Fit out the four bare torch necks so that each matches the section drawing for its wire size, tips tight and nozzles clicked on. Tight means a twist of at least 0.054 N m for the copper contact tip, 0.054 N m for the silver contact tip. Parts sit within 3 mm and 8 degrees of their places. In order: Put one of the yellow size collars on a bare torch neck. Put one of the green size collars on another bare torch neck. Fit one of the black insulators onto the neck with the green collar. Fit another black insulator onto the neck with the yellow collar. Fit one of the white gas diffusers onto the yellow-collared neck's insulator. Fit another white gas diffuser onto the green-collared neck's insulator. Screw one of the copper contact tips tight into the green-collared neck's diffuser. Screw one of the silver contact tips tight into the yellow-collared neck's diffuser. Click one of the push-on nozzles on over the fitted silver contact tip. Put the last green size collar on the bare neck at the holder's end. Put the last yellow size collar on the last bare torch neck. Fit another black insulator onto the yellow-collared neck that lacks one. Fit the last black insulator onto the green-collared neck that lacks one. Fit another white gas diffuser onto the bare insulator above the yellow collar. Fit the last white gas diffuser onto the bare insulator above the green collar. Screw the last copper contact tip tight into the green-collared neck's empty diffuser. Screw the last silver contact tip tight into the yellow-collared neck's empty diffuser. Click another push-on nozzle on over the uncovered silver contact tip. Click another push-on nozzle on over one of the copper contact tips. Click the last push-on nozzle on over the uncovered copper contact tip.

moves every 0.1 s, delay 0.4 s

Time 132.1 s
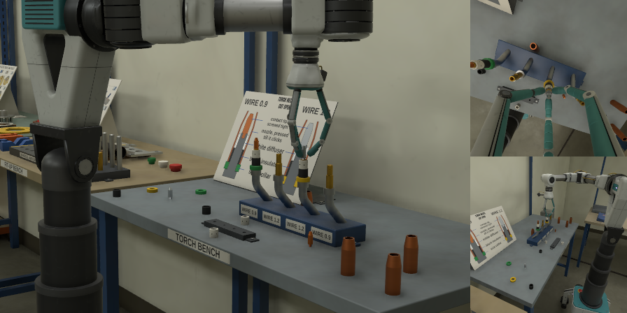C510 R542573691500600500554500416018t500485700i513507699m487508700e548495603

R499499500500428500500t500501500m501500500
R499499500500427500500t500505500i496498500m505497500e500499498
R498498500500427500500t500505500
R498498500500443500500t500505500i496498500m505497500
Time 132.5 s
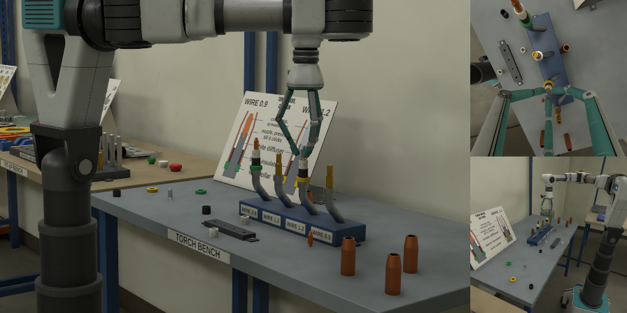C510 R542573691500600500599500489018t500485700i513507699m487508700e548495602

R498499500500467500500t500500499i496498500m505497499
Ri496497500m501500499
Rt500506498i496497498m506497497
Rt500513496i488493494m514493494
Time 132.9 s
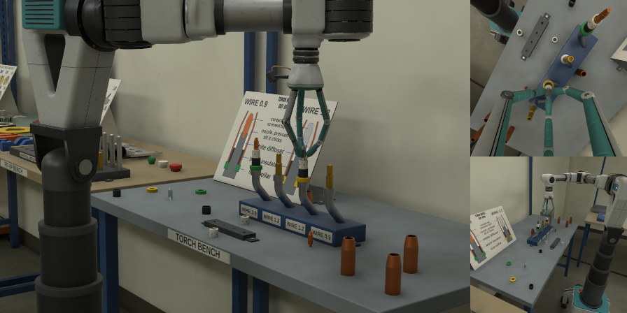C510 R542573690500600500572500570010t500488700i510506699m490506700e548495602

Rt500514496i486492493m517491493
R499499500500516500500
R499499500500540500500
R499499500500560499500
R499499500500569499500e500498498
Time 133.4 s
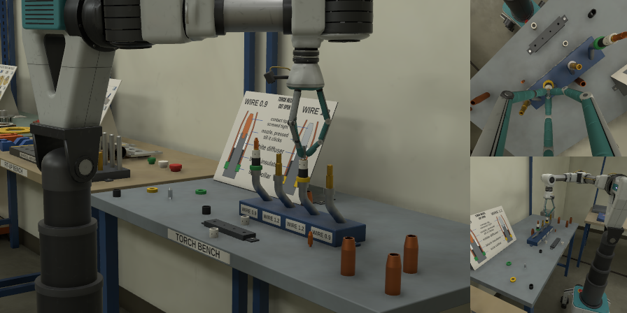C510 R542574690500600500557500582007t500490699i508505699m491505699e548495602

R498498500500571500500t500513496i484491493m517490493
R499498500500572500500t500515495i482490492m519488492
R499499500500572500500t500517494i480489491m521487490
R499499501500572500500
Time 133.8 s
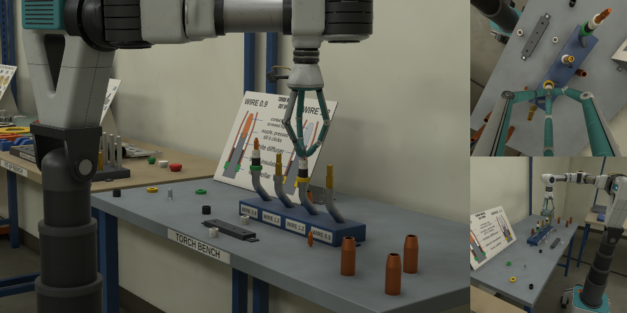C510 R542574690500600500584500554006t500490699i508505699m492505699e548496602

R498499501500572499500e500498497
R499499500500572499500
R499499500500572499500
R499499500500572500500
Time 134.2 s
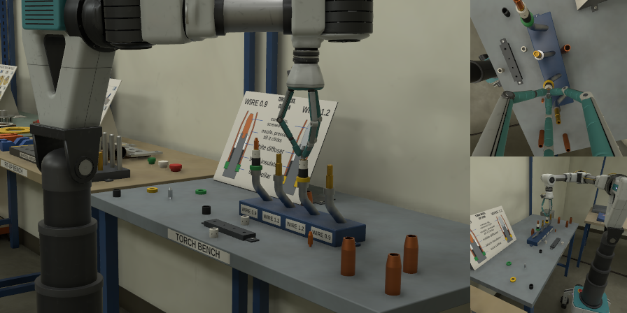C510 R542574690500600500595500469006t500491699i508505699m492505699e548495602

R499499500500573500500
R499499500500573500500e500498497
R499499500500572500500
R498499500500572500500
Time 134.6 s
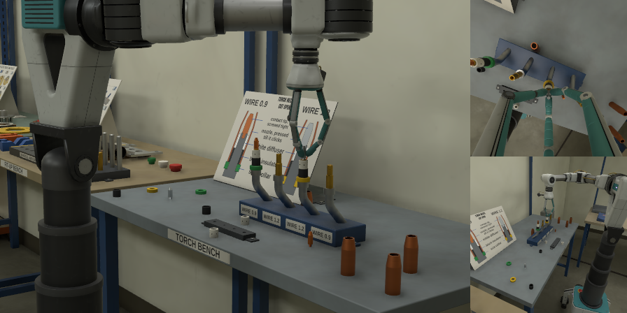C510 R542574690500600500536500407005t500491699i508505699m492505699e548495602

R498499500500572500500
R498499500500572500500
R498499500500572500500e500498499
R498499500500572500500
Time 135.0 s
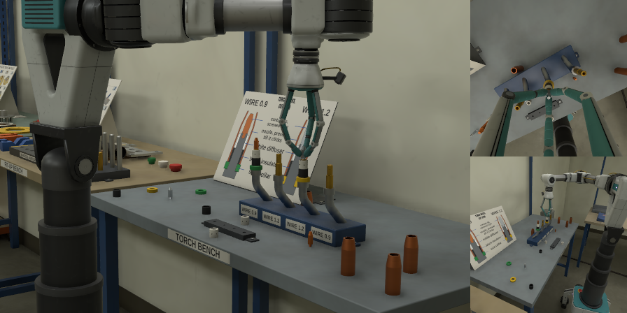C510 R542574690500600500450500413005t500491699i508505699m492505699e548495602

R498499501500572500500
R498499501500572500500t500516493i480490491m521487490
R499499501500572500500
R499499501500572500500t500516494i481491492
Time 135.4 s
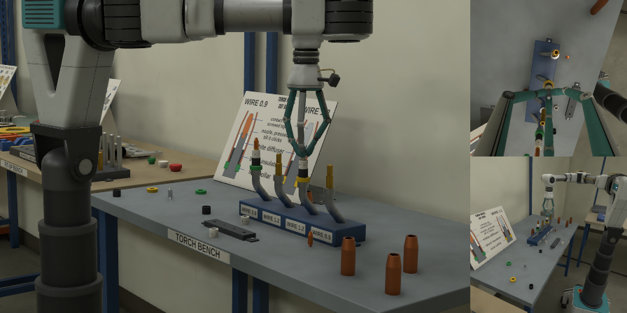C510 R542574690500600500401500484005t500491699i508505699m492505699e548495602

R498499501500557500500t500508498i491496497m510494496e500498498
R498499501500534500500t500500501i500499500m499500500
Rt500499500i501500500
R499499500t500499500i501501500m498501500
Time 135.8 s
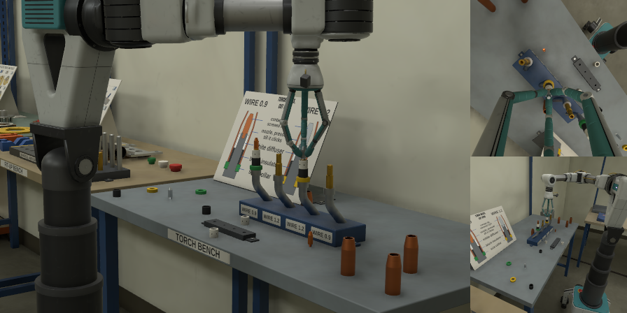C510 R542574690500600500425500566005t500491699i508505699m493505699e548495602

Rt500499499i501502500
Rt500498500i502502500m497502500
Rt500496500i503502500m497502500
Rt500498500i502501500m497502500
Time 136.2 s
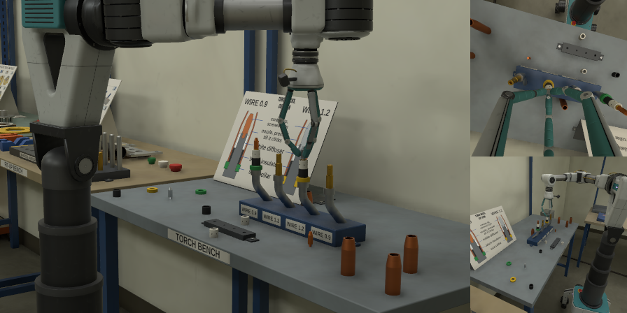C510 R542574691500600500468500595009t500489700i510505700m491506700e548494602

Rt500499500m498501500
R498499500500486500500t500499500m499500500
R498499500500463500500t500499500i501500500
R498499500500444500500
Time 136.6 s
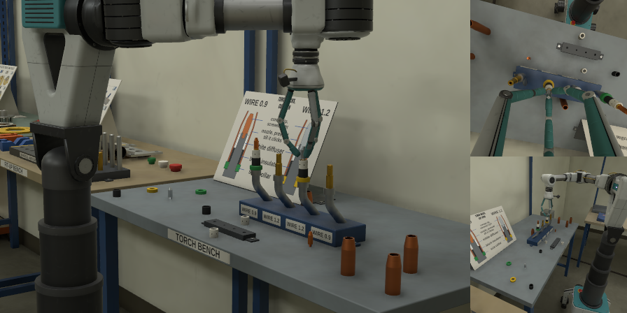C510 R542574690500600500468500595016t500485700i512508700m488508700e548494602

R499498500500435500500
R499498500500433500500
R498499500500433499500e500498498
R498499500500432499500
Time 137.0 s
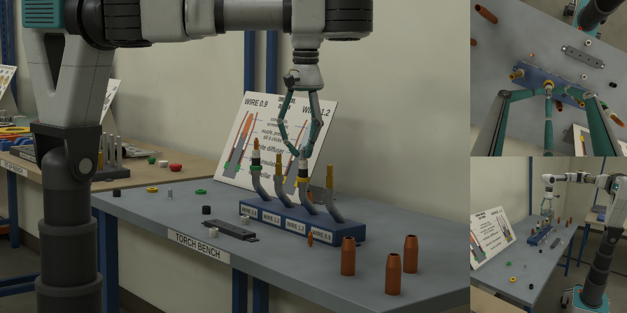C510 R542574691500600500444500583018t500484699i513508700m487508700e548495602

R498498500500432499500
R498498500500432500500
R499499500500433500500
R499499500500433500500e500499498
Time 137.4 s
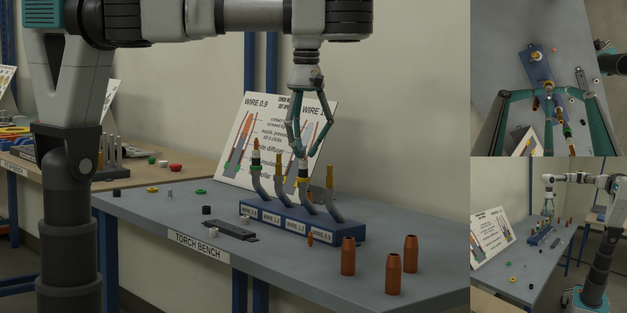C510 R542574690500600500401500516018t500484699i514508700m487508700e548495602

R499499500500432500500
R498498500500432499500
R498499500500432499500
R498499500500432500500
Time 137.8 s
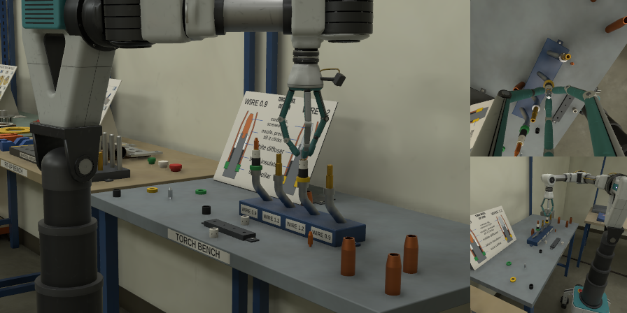C510 R542574690500600500422500437018t500484699i514508700m487508700e548495602

R498499500500432500500e500499498
R498499500500432500500
R499498500500432500500
R499499500500433500500
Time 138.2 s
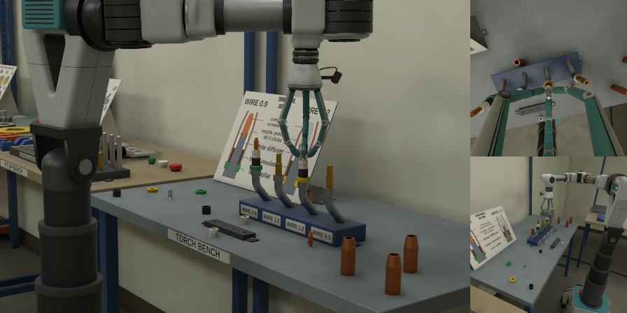C510 R542574690500600500494500400019t500484699i514508700m487508700e548495602

R499499500500433500500
R498499500500432500500e500499497
R498499500500432500500
R498498500500432500500
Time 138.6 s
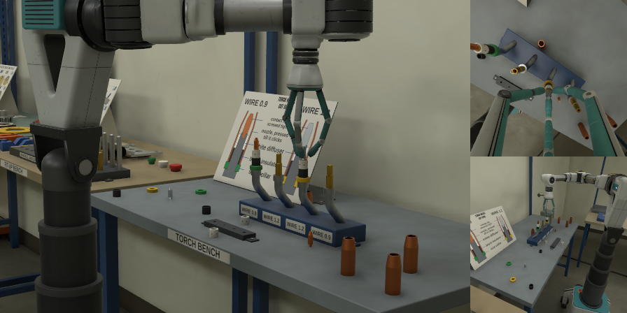C510 R542574690500600500571500429019t500484699i514508700m487508700e548495602

R498499500500432500500i499500500m501499500
R499499500500432500500t500505500i495497500m505497500
R499499500500433500500e500499498
R499498500500447500500t500505500i495497500m505497500
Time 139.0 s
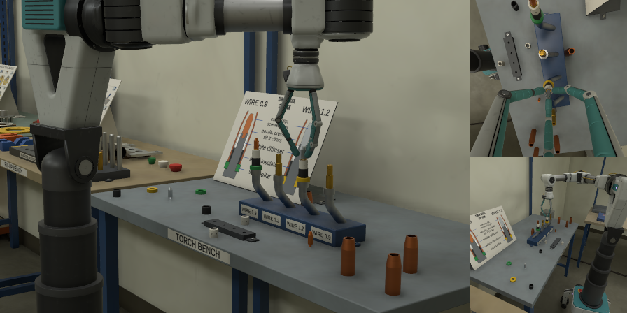C510 R542574690500600500600500505019t500484699i514508700m487508700e548495602

R498498501500469500500t500505500i495497500m505497500
Rt500501499i498499499m501499499
Rt500507497i491494496m510495496
Rt500513495i484490492m518491492
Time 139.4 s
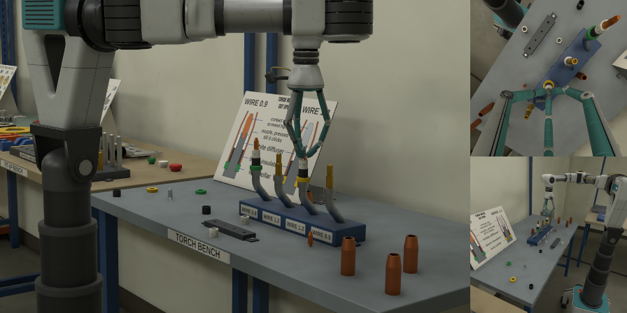C510 R542574690500600500564500576010t500488700i510506700m491505700e548496602

Rt500517494i480487490m523489490
R498498500500516500500
R498498500500540500500t500516494m522489490
R498498500500560500500
R498498500500569499500m521488490e500499497
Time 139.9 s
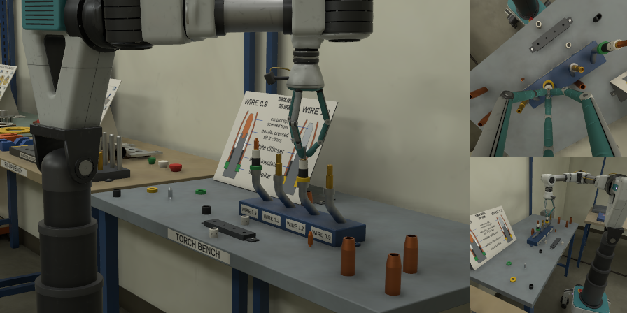C510 R542574691500600500550500587007t500490699i508505700m491504700e548495602

R498498500500571499500
R498498500500572500500
R498498501500572500500
R499498501500572500500e500499497
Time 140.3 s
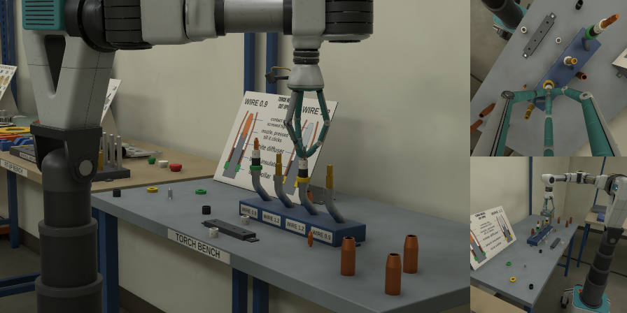C510 R542574690500600500579500561006t500490699i508505699m492505700e548496602

R498499501500572500500
R498498501500572499500
R499498500500572499500
R499498501500572500500e500499497
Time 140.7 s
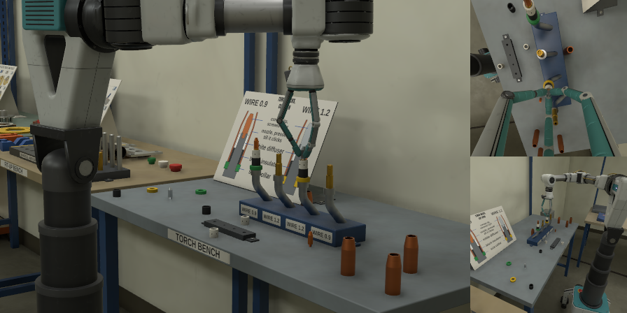C510 R542574690500600500598500478006t500491699i508505699m492505700e548496602

R499499500501573500500
R499498500500573500500
R499498500500572500500
R499499501500572500500e500500498
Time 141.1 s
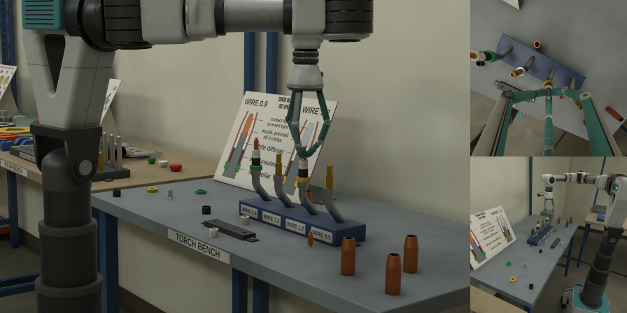C510 R542574690500600500545500410005t500491699i508505699m492505700e548495603

R499499501500572499500
R499498500500572500500
R499498500500572500500e500499498
R499498500500573500500
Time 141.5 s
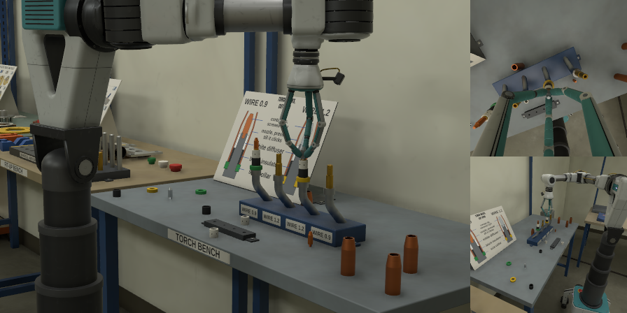C510 R542574690500600500458500409005t500491699i508505699m492505700e548495602

R499498500500573500500t500514494m520486489
R498499500500572500500
R499499500500572500500e500499498
R499498500500572500500t500514495i480489491m519487491
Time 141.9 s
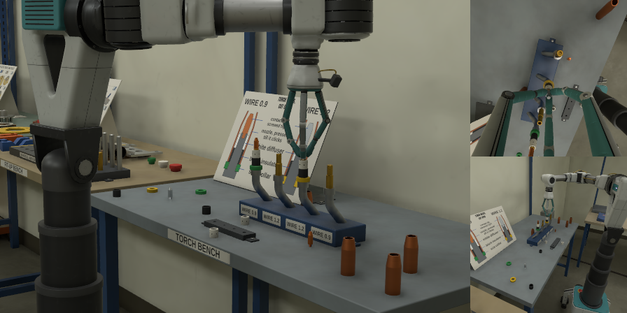C510 R542574690500600500403500475006t500491699i508505699m493505700e548495602

R499498500500557500500t500507498i490495496m509494496
R499498500500533500500t500501500i500501500m500501500
R499498500500513500500t500499500i501501500m499501500
Rt500498500i501501500m498501500
